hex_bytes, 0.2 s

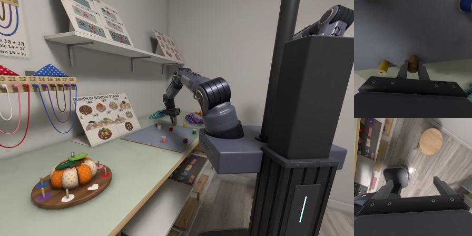R 674 6 1064, 0 100 0, 99 0 11, 110. L -12 341 1279, 22 94 26, -76 0 65, 25. Base. Camera 378, 1 23 97, 100 -3 0

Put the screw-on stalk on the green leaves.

8058008028008008000008717CA7107D87FC7A4FD2800800800
